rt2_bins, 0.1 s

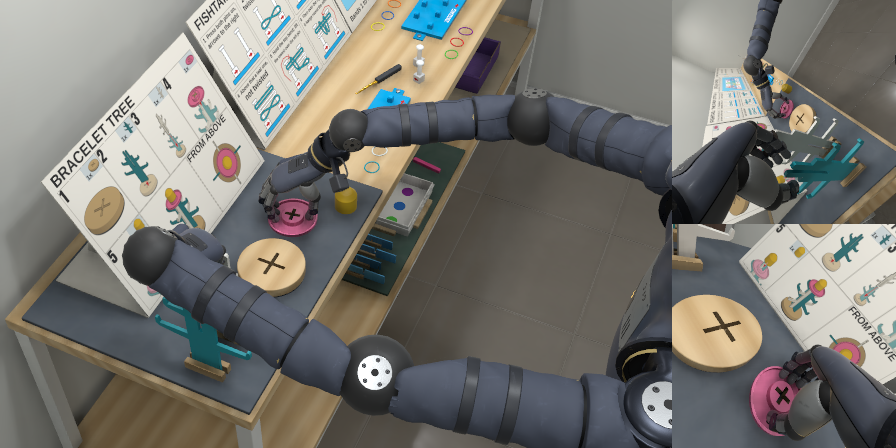R 733 -174 27, 0 0 -100, 92 40 0, 46, tips 15 16 124, 21 77 125, 4 77 125, -12 78 122, -27 80 109. L 722 174 223, 29 -3 -96, 17 98 2, 30, tips 15 -24 125, 21 -69 125, 4 -69 125, -12 -70 122, -28 -72 109. Camera 190 892 1311, 26 -62 -74, -92 -40 0

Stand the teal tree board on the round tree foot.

0 128 128 128 128 128 128 132 128 128 128 128 128 128 128 128 128 128 128 128 128 128 128 128 128 128 128 128 128 175 128 128 128 128 128 128 128 128 128 128 128 128 128 128 128
